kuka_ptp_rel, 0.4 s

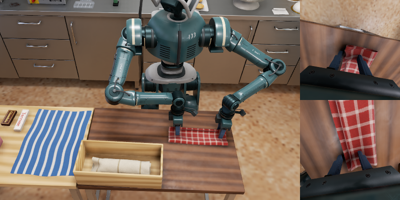R joints 65 19 -96 109 -123 82 9, 346 -3 16, 10 5 -99, 99 -10 10, 48. L joints 54 57 -81 117 -118 74 -36, 377 216 15, 8 -8 -99, 99 -11 9, 46. Torso joints 472. Base. Camera 1246 -200 1171, -69 4 -72, 5 100 1

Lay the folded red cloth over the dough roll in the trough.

R: PTP_REL {A1 0.08, A2 0.27, A3 -0.10, A4 0.43, A5 -0.21, A6 0.01, A7 -0.09}
R: GRIP(0.0)
L: PTP_REL {A1 0.01, A2 0.25, A3 -0.05, A4 0.33, A5 -0.21, A6 0.17, A7 0.07}
L: GRIP(0.0)
SET_base({forward -0.4, left 0.0, turn_left 0.03})
